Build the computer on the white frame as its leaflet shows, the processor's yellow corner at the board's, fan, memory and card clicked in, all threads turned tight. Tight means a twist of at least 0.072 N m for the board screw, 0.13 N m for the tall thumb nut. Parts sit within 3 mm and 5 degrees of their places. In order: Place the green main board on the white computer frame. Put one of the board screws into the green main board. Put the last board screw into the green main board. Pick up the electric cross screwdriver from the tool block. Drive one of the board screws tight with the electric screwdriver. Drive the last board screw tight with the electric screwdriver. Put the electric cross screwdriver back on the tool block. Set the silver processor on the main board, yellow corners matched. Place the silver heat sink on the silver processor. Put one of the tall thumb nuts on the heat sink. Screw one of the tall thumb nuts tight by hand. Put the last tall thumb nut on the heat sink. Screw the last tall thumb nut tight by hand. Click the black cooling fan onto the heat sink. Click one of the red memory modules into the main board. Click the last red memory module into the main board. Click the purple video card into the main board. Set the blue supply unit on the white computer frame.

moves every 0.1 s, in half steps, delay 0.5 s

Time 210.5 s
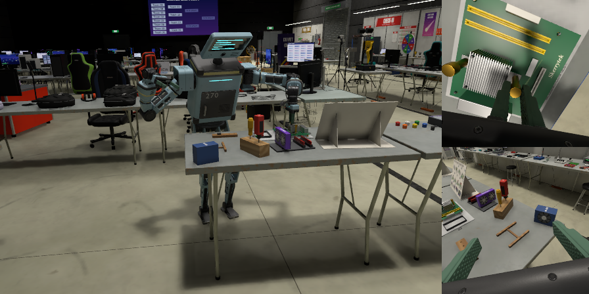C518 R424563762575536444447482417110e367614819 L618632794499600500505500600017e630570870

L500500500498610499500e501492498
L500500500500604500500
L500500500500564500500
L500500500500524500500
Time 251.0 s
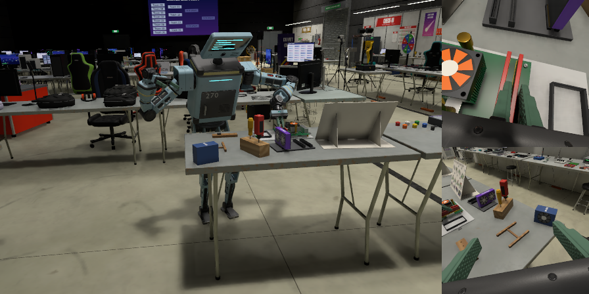C518 R424563762575536444447482417110e367614819 L599638780509573432401500487013e630575882

L500464500
L500460500
L500458500
L500450500
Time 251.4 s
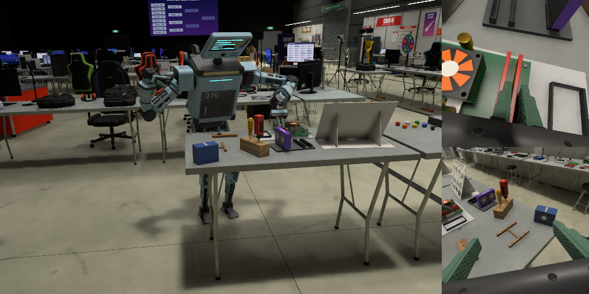C518 R424563762575536445447482417110e367614819 L599636780509573433401500487013e630574882

L500446500
L500450500
L500460500
L500478500
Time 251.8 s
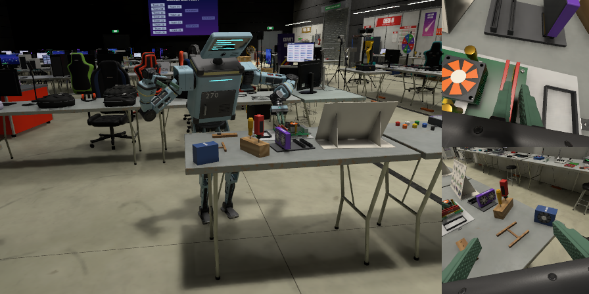C518 R424563762575536445447482417110e367614819 L599627780509573433401500487013e631571884

L500492500
hold
hold
B500501500
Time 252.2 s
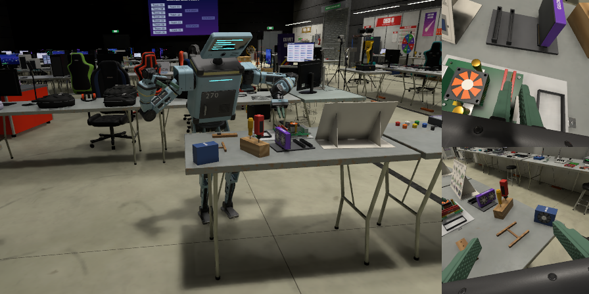C518 R424563762575536445447482417110e367614819 L599616780509573433401500487013e631569885

B502505498
B505513494
B509521490
L506504499500500500500 B510525489
B509523490
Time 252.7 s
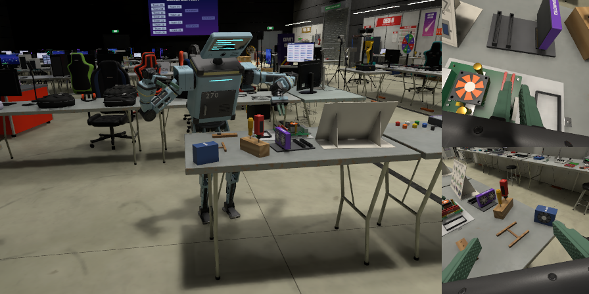C518 R424563762575536445447482417110e368614819 L599615780509573433401500487013e631568885

B507517492
B504508496
B503504501
B506508507
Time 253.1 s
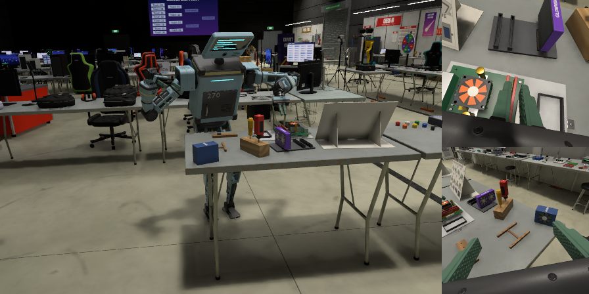C518 R430563763574536443445482418110e375614822 L606615777508573432401500489013e640568881

B511516513
B516524518
B520530522
B522533524
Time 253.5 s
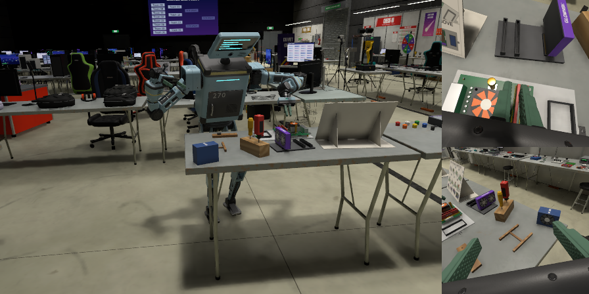C518 R434563764573536442444482419110e380614823 L610615775507573432400500490013e645568879

B522532524
B520531523
B518528521
B515523517
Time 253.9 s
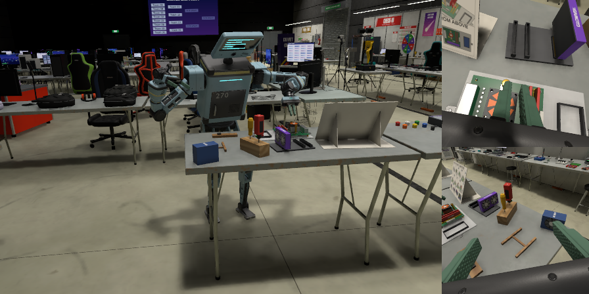C518 R447563759575536445448482417110e393614814 L622615777510573433401501486013e656568883

B511515511
B505507506
hold
hold
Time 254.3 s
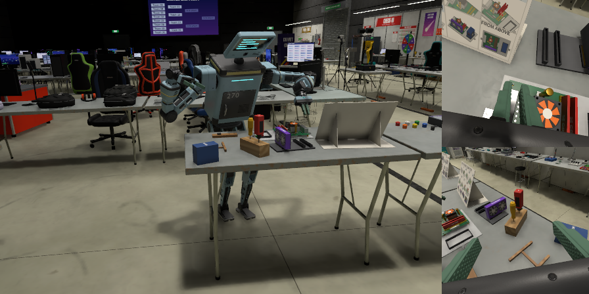C518 R472563751579536450454482413110e413614803 L646615782515573434402500479013e670568890

hold
hold
hold
hold
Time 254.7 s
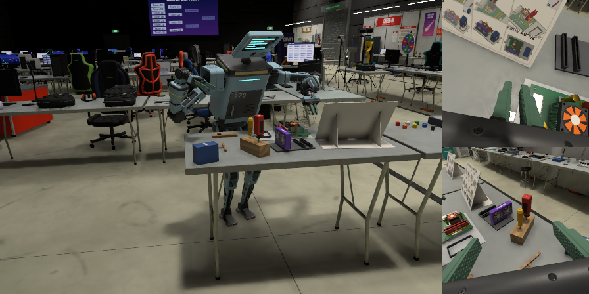C518 R483563748581536453456482412110e420614799 L655615785516573434403500476013e675568893

hold
L483490483500500500537
L465482464
L450480447
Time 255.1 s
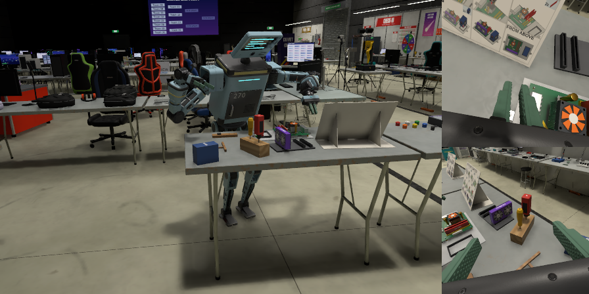C518 R482563749581536453456482412110e420614799 L654615785517573434403500476013e675568893

L441484437
L433486430498500499500e493514394
L433488430e486510393
L431492429497500500500e478510394
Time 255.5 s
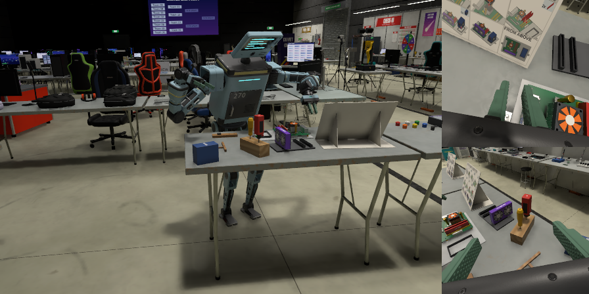C518 R482563749581536453456482412110e420614799 L649613780516573434403500476042e675569887

L430494428
L430496428
L431496429
L430500428497502500500e451508411
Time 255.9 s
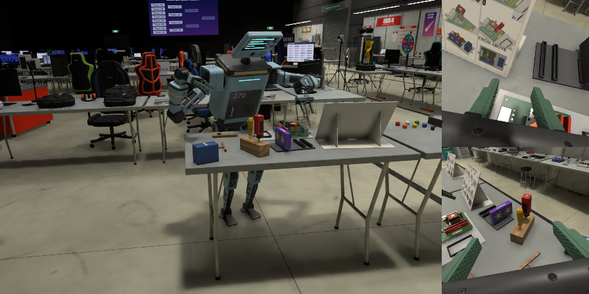C518 R482563749581536453456482412110e420614799 L637610767517573434403501476050e674573865

L430502428e447502416
L430504428
L431504429498500499500
L433506430
